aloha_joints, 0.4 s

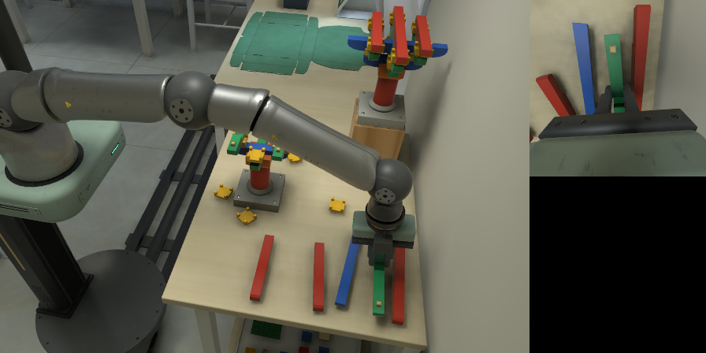R joints 1 75 -13 35 15 64 81, 794 -55 796, 13 0 -99, 99 0 13, 20. Torso joints 486. Base. Camera 658 -592 1524, -14 70 -70, 98 20 1
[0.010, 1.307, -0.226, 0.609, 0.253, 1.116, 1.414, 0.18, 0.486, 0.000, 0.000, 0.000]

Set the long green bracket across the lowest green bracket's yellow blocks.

[-0.080, 1.000, -0.236, 1.026, 0.244, 1.029, 1.413, 0.00, 0.486, 0.000, 0.000, 0.000]
